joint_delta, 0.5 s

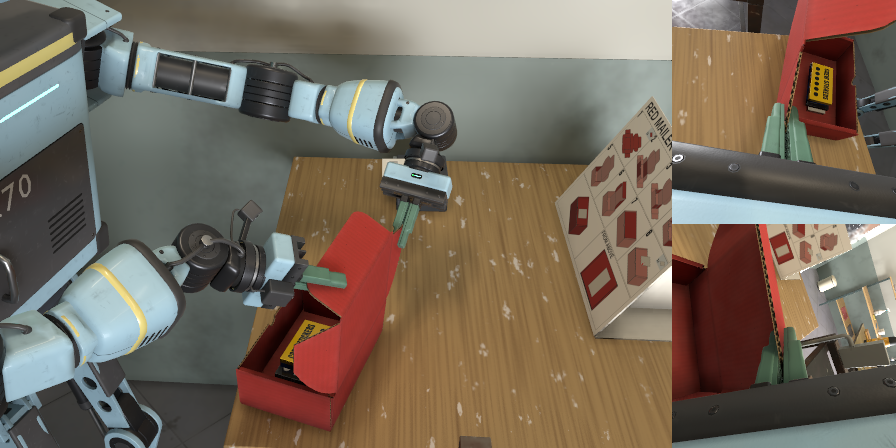R joints 86 27 -92 102 23 -41 -5, 562 28 243, 71 56 -43, 52 -1 86, 2. L joints 78 27 -56 34 110 -92 -88, 593 242 178, -6 -76 -64, -100 2 7, 2. Torso joints 519. Base. Camera 860 -729 917, -30 76 -58, 93 36 -1

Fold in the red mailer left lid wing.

R580527476513721506439542 L499502500506500502505498 B500500500
